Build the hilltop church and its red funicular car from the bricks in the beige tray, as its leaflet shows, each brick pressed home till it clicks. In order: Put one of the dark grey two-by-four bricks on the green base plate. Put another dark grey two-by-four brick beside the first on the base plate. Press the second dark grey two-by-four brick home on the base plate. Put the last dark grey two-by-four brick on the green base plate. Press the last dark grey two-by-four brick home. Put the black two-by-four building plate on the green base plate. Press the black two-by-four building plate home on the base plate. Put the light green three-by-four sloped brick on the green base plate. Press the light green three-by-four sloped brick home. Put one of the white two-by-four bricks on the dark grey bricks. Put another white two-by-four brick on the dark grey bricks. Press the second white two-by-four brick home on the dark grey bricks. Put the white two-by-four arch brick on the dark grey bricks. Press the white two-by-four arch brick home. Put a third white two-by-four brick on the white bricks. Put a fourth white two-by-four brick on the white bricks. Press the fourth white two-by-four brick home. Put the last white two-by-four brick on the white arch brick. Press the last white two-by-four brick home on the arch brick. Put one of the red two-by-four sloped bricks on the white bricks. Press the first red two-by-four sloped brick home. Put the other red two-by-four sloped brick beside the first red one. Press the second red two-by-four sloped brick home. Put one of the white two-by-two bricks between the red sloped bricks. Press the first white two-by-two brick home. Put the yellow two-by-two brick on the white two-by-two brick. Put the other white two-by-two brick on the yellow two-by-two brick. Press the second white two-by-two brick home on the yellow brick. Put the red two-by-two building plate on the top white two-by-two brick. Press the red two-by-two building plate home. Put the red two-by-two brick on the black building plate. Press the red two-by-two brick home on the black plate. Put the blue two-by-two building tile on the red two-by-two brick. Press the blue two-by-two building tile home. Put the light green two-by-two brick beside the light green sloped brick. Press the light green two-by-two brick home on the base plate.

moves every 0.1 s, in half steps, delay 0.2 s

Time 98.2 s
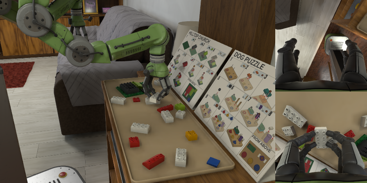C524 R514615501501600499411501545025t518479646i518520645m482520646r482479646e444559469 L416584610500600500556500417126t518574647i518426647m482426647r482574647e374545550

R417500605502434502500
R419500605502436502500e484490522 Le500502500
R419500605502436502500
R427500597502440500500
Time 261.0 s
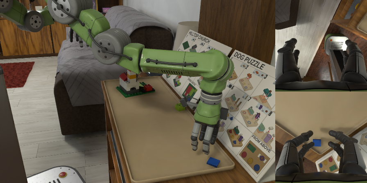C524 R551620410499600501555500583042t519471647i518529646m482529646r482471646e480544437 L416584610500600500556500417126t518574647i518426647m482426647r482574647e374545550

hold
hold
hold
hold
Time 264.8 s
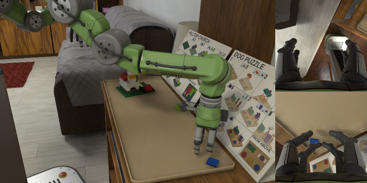C524 R549619419500600500525500597042t519471647i518529646m482511646r482489645e474552444 L416584610500600500556500417126t518574647i518426647m482426647r482574647e374545550

R471480596502412502500
R471490596502412502500
R471496596500412502500
R471498594500414502500
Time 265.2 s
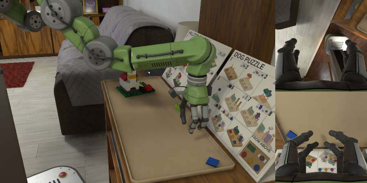C524 R543613440501600500461500592042t519471647i518529646m482516647r482484647e466557453 L416584610500600500556500417126t518574647i518426647m482426647r482574647e374545550

R471500594502414500500
R471500596502414500500
R471498594502414500500
R471498594502414500500
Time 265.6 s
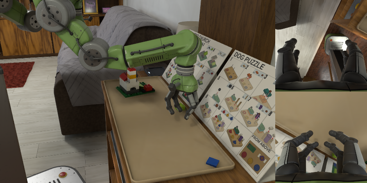C524 R537613461500600500413500549042t519471647i518529646m482516647r482484647e460560461 L416584610500600500556500417126t518574647i518426647m482426647r482574647e374545550

R471500594502414502500
R471498592500414502500e492506528
R471498592500414500500
R473498594502414500500
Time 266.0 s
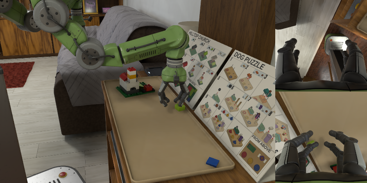C524 R530613485499600499403499476042t519471647i518529646m482516647r482484647e456561467 L416584610500600500556500417126t518574647i518426647m482426647r482574647e374546550

R473498594502414500500
R471498594502414500500
R471498592502414500500
R473498592502414500500
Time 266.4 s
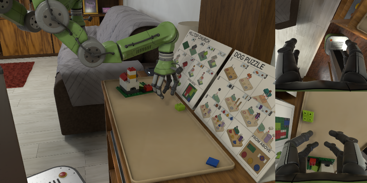C524 R525613503500600499432499427042t519471647i518529646m482516647r482484647e455560474 L416584610500600500556500417126t518574647i518426647m482426647r482574647e374546550

R471498594502414502500
R471498594502414502500
R473498590502418500500
R477500574502430500500
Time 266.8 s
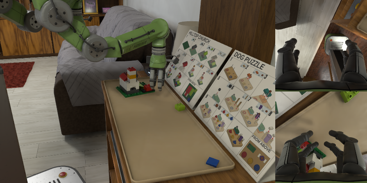C524 R520613525499600499492499400042t519471647i518529646m482516647r482484647e457557483 L416584610500600500556500417126t518574647i518426647m482426647r482574647e374546550

R481502556502446500500
R488504532502468500500
R496506512502486500500
R498504502
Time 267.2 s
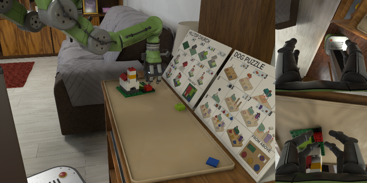C524 R515614540499600499539499408042t519471647i518529646m482516647r482484647e458554490 L416584611500600500556500417126t518574647i518426647m482426647r482574647e374546550

hold
hold
hold
hold
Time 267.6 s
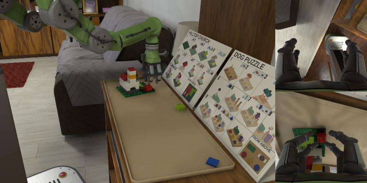C524 R515615541499600500542500409042t519471647i518529646m482516647r482484647e458554490 L416584611500600500556500417126t518574647i518426647m482426647r482574647e374546550

R500498496
hold
R500500496
hold
R500498498
hold
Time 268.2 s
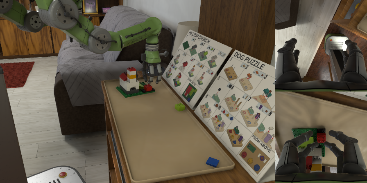C524 R515615541499600500542500409042t519471647i518529646m482516647r482484647e458554490 L416584611500600500556500417126t518574647i518426647m482426647r482574647e374546550

Rt500498501i500503501m500503501r500497501
Rt500487503i500513503m500517504r500483504
Rt500472503i500529503m500537504r500463504
Rt500465500i500533500m500546500r500452500
Rt500469497i500531497m500541496r500459496
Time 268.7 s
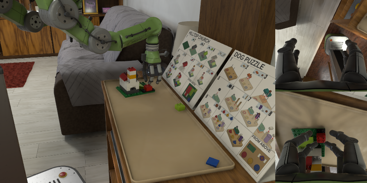C524 R515615541499600500542500409059t519462649i518537649m482526650r482474650e458554490 L416584611500600500556500417126t518574647i518426647m482426647r482574647e374546550

Rt500483497r500476495
Rt500493498
Rm500503498
Rm500501499
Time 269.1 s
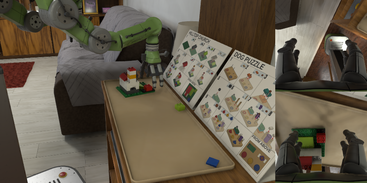C524 R515615541499600500542500409126t519427648i518572647m482572648r482428647e458554490 L416584611500600500556500417126t518574647i518426647m482426647r482574647e374546550

R500496494500502500500t500506500i500495500m500495500r500505500
R502490484500506500500t500512500i500489500m500490500r500511500
R508482468500512500500i500489500m500489500r500511500
R513472450500518500500t500508499i500490499m500490499r500510499
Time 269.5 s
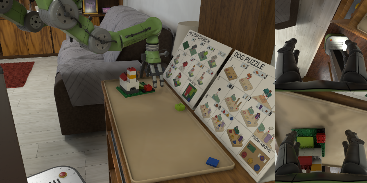C524 R515614540499600500541500409124t519430647i518570647m482570647r482430647e458554489 L416584611500600500556500417126t518574647i518426647m482426647r482574647e374546550

R519474430500526500500t500506499i500490499m500490499r500510499
R523482414500532500500t500505500i500489500m500489500r500511500
R527490406500534500500t500506500i500488500m500488500r500512500
R527496404500536500500t500507500i500488497m500488497r500512497
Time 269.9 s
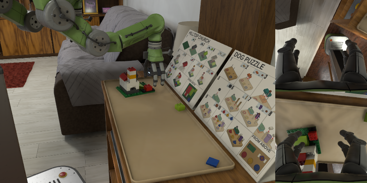C524 R519609528499600500525500403097t519442647i518555646m482556647r482445646e456556482 L416584611500600500556500417126t518574647i518426647m482426647r482574647e374546550

R527500404498538500500t500508500i500488492m500488493r500512492
R527500404498536500500t500508500i500487486m500487486r500513486
R529500404498536500500t500509497i500488487m500488487r500512487
R527500404498536500500t500509493i500490492m500490491r500511492
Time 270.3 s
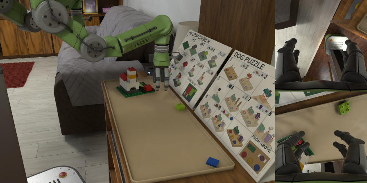C524 R525608506500600501498501400072t519451647i518539641m482539642r482461641e456558473 L416584610500600500556500417126t518574647i518426647m482426647r482574647e374546550

R527498404500536500500t500509490i500490497m500490497r500510497
R527500404500536500500t500511487i500494499m500494499r500506499
R527500404498536500500t500511491i500495500m500495500r500505500
R527498406498536500500t500509495i500497500m500496500r500503500
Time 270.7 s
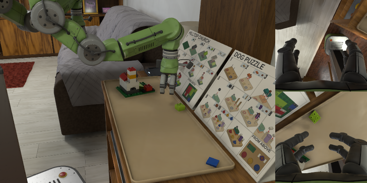C524 R531608485500600501470501405046t519464638i518525631m482525631r482475631e458558466 L416584610500600500556500417126t518574647i518426647m482426647r482574647e374546550

R527498406498536498500t500508498m500497500
R527498404498536498500t500503500m500499500
R527498404498538500500t500504499i500495498m500496498r500505498
R527498406498538500500t500501500i500499500m500499500r500501500
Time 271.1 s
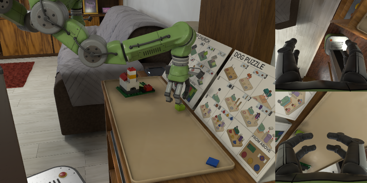C524 R538609464500600501445501417030t519476630i518522631m482521630r482479630e462557460 L416584610500600500556500417126t518574647i518426647m482426647r482574647e374546550

R527498406498536500500t500501499i500498499m500498499r500502499
R527498404500536498500t500501500i500502501m500502501r500498501
R527498404500536498500
R527498406498536498500
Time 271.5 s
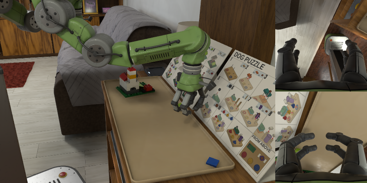C524 R544609443499600501423500436026t519478630i518519630m482519630r482481630e469553452 L416584610500600500556500417126t518574647i518426647m482426647r482574647e374546550

R527496406498536498500
R525498406498536500500
R523498414498534500500
R521496428498528498500
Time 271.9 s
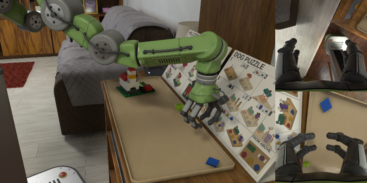C524 R550609421500600501409500459026t519478630i518521630m482521630r482479630e478546442 L416584610500600500556500417126t518574647i518426647m482426647r482574647e374546550

R515496446498520498500
R508496464498514498500
R502496482
R500496494500502498500
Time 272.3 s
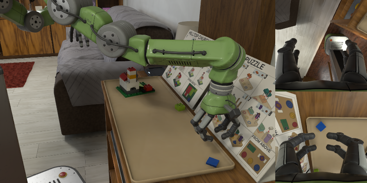C524 R555609406500600501403500478026t519478630i518521630m482521630r482479630e484539435 L416584610500600500556500417126t518574647i518426647m482426647r482574647e374546550

hold
hold
hold
hold
